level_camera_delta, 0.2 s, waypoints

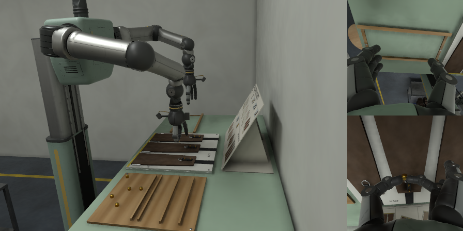R -8 456 1170, 0 100 2, 23 -2 97, 7, tips 0 -14 129, 23 86 140, 0 10 131, -23 86 140. L 74 361 1577, 0 100 -1, -22 -1 -98, 105, tips 0 62 145, 23 -60 147, 0 -61 146, -23 -61 146. Base. Camera 505, -2 28 96, 100 6 0

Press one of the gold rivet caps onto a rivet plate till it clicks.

R531500545500500499493t500503498i500500500m500497498r500500500 L500499500500500500501t500501500i500500500m500500500r500500500 B500500500
